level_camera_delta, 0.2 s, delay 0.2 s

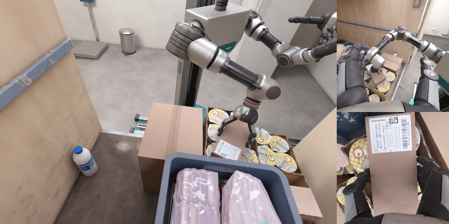R 305 592 431, -25 89 -39, -84 0 54, 102, tips 0 -59 146, 23 60 147, 0 60 147, -23 60 147. L 518 214 653, -95 7 -29, -29 -1 96, 126, tips 0 76 145, 23 -74 147, 0 -74 147, -23 -74 147. Base. Camera 1502, 3 72 69, 100 -4 0

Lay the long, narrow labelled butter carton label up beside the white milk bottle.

R500499500500500500482t500527500i500483501m500483501r500484501 L500500500 B500500500
